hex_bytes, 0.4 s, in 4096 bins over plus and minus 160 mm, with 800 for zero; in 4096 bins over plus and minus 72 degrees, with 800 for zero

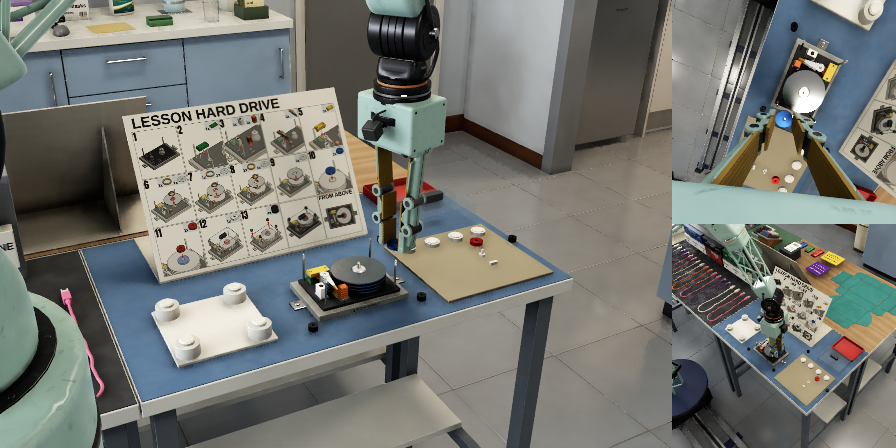R 106 561 1109, 1 100 1, -66 0 75, 33. Base. Camera 665, 0 44 90, 100 0 0

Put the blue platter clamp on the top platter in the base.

A259878C6800800800E36800800800
